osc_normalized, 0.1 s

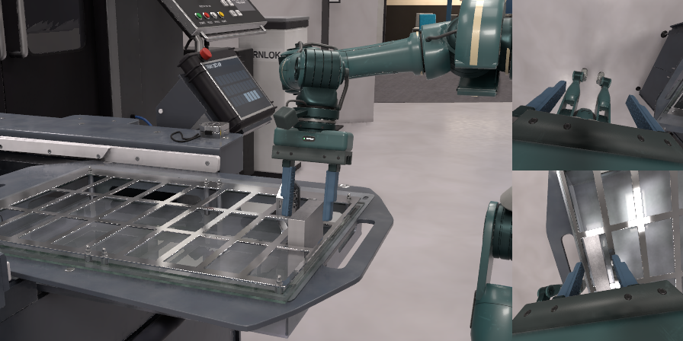R 430 -416 103, 23 0 -97, 1 -100 0, 52. L 353 -4 267, 0 0 -100, 0 -100 0, 110. Camera 1326 -136 411, -90 -36 -25, -37 93 0

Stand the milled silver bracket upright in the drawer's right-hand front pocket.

[-0.057, -0.033, 0.066, -0.005, 0.018, 0.000, 0.06, 0.000, 0.000, 0.000, 0.000, 0.000, 0.000, -1.00]
